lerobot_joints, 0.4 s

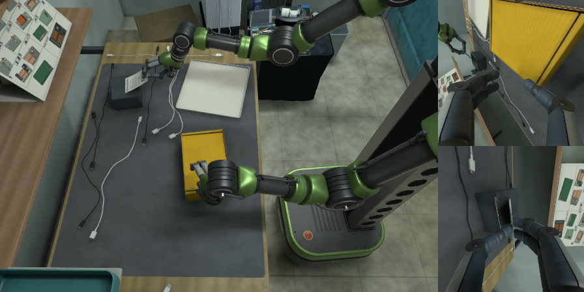R joints 15 37 59 7 -75 -19, 825 -366 926, 88 6 -47, 47 3 88, 0, tips 0 -4 144, 12 9 146, -12 9 146. L joints -2 21 93 5 -103 -68, 647 96 948, 33 -68 -65, -11 66 -74, 40, tips 0 29 145, 12 -28 147, -12 -27 147. Torso joints 637. Base. Camera 610 546 1890, -3 -51 -86, -100 8 -1
{"right_j1.pos": 15.0, "right_j2.pos": 36.6, "right_j3.pos": 59.1, "right_j4.pos": 7.1, "right_j5.pos": -74.8, "right_j6.pos": -19.3, "right_grip.pos": 0, "right_thumb_x.pos": 0.0, "right_thumb_y.pos": -3.7, "right_thumb_z.pos": 143.8, "right_index_x.pos": 11.5, "right_index_y.pos": 9.0, "right_index_z.pos": 145.9, "right_middle_x.pos": -11.5, "right_middle_y.pos": 8.5, "right_middle_z.pos": 146.0, "left_j1.pos": -2.1, "left_j2.pos": 21.0, "left_j3.pos": 93.3, "left_j4.pos": 5.4, "left_j5.pos": -103.2, "left_j6.pos": -68.3, "left_grip.pos": 32, "left_thumb_x.pos": 0.0, "left_thumb_y.pos": 29.1, "left_thumb_z.pos": 145.2, "left_index_x.pos": 11.5, "left_index_y.pos": -27.9, "left_index_z.pos": 146.5, "left_middle_x.pos": -11.5, "left_middle_y.pos": -27.5, "left_middle_z.pos": 146.6, "t1.pos": 636.6, "forward.pos": 0.0, "left.pos": 0.0, "turn_left.pos": 0.0}

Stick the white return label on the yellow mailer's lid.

{"right_j1.pos": 11.5, "right_j2.pos": 26.0, "right_j3.pos": 84.9, "right_j4.pos": 5.5, "right_j5.pos": -89.6, "right_j6.pos": -13.9, "right_grip.pos": 0, "right_thumb_x.pos": 0.0, "right_thumb_y.pos": 5.4, "right_thumb_z.pos": 139.1, "right_index_x.pos": 11.5, "right_index_y.pos": 0.9, "right_index_z.pos": 142.4, "right_middle_x.pos": -11.5, "right_middle_y.pos": 0.1, "right_middle_z.pos": 142.6, "left_j1.pos": -2.1, "left_j2.pos": 21.1, "left_j3.pos": 93.1, "left_j4.pos": 5.4, "left_j5.pos": -103.2, "left_j6.pos": -68.3, "left_grip.pos": 32, "left_thumb_x.pos": 0.0, "left_thumb_y.pos": 29.7, "left_thumb_z.pos": 145.2, "left_index_x.pos": 11.5, "left_index_y.pos": -28.2, "left_index_z.pos": 146.5, "left_middle_x.pos": -11.5, "left_middle_y.pos": -27.8, "left_middle_z.pos": 146.7, "t1.pos": 636.6, "forward.pos": -0.2, "left.pos": 0.1, "turn_left.pos": 0.0}
